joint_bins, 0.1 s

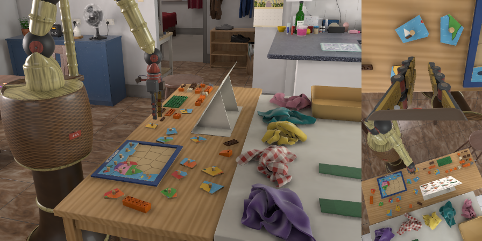R joints -48 17 43 96 -2 23 27, 354 359 98, 0 -2 -100, 40 -91 2, 25. Torso joints 307. Base. Camera 1470 -808 725, -59 71 -38, 78 63 -3

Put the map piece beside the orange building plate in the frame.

119 135 124 118 128 134 137 48 128 128 128 128
